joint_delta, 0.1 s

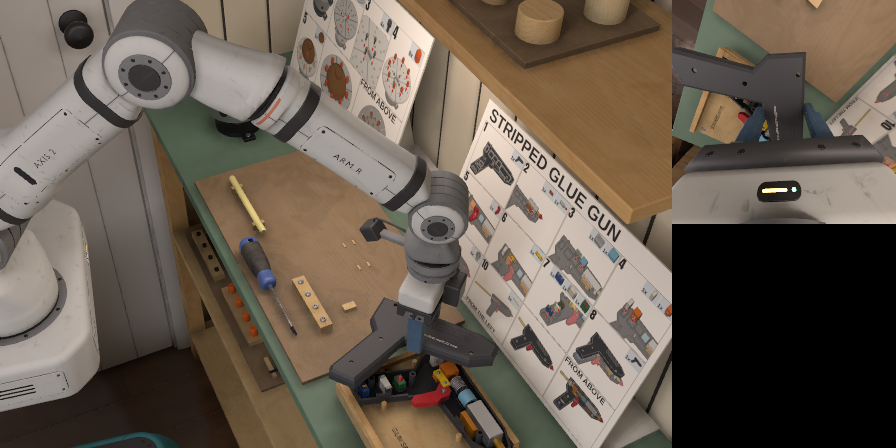R joints 22 40 87 0 53 19, 616 -228 97, -1 0 -100, 65 76 0, 57. Torso joints 520. Base. Camera 290 -936 1035, 20 69 -69, 96 -27 0

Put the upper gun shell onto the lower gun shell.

R540544416502535707490
